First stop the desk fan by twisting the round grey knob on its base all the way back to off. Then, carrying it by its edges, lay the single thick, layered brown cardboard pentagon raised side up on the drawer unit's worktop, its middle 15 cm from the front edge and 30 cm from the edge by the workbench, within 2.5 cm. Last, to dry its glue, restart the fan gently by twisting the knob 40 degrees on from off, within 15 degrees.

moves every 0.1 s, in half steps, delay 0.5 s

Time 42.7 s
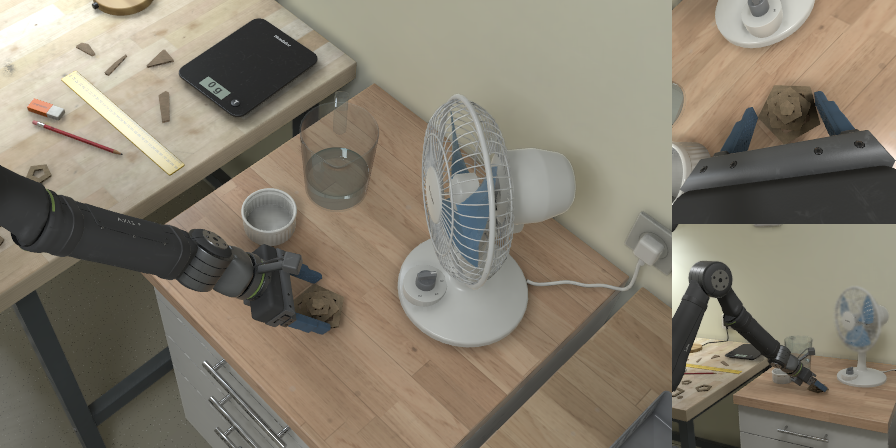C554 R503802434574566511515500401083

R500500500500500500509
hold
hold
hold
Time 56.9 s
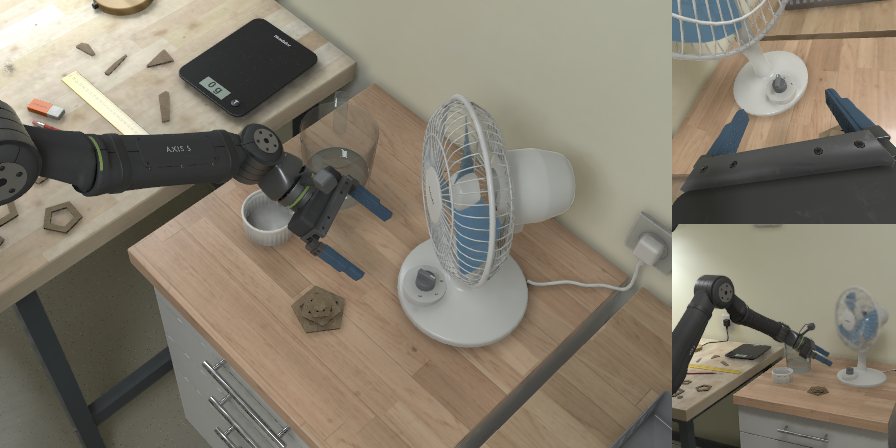C554 R522780447579552467462500408110

hold
hold
hold
hold
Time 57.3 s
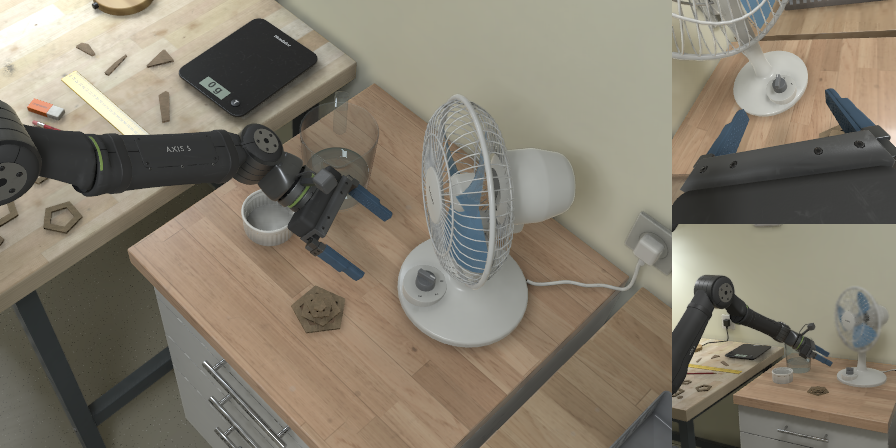C554 R522780447579552467462500408110

hold
hold
hold
hold
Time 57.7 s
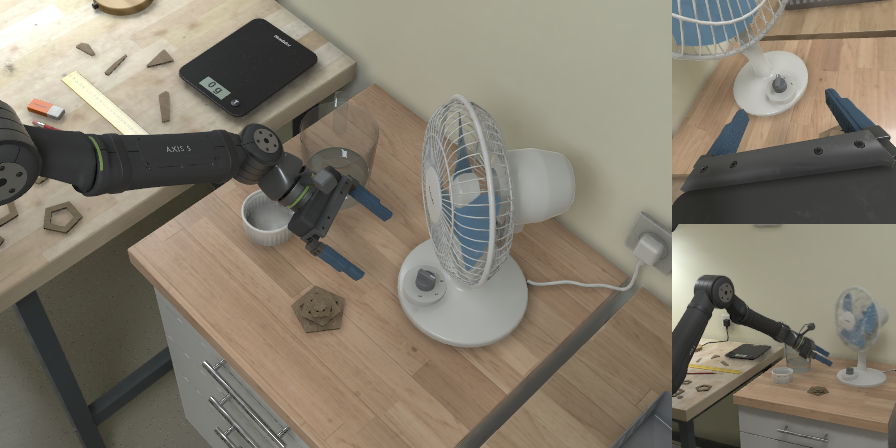C554 R522780447579552467462500408110

hold
hold
hold
hold
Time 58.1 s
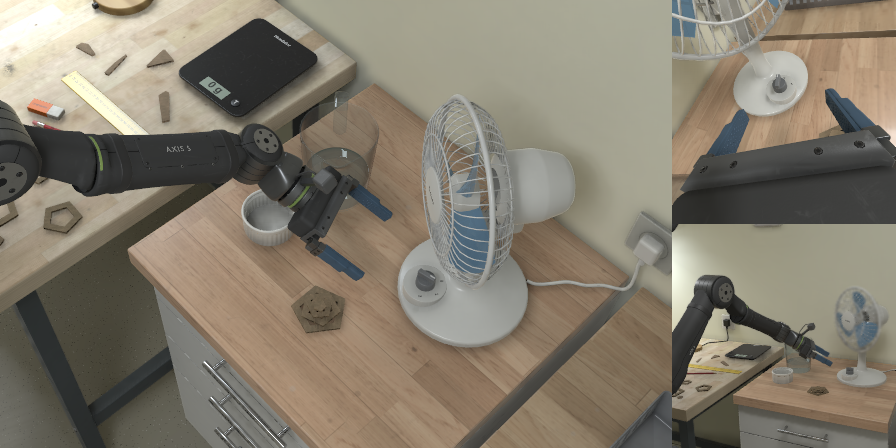C554 R522780447579552467462500408110

hold
hold
hold
hold
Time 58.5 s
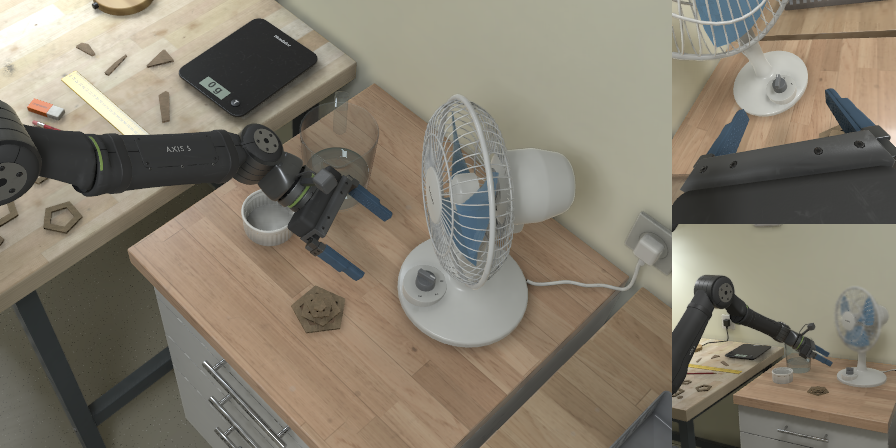C554 R522780447579552467462500408110

hold
hold
hold
hold
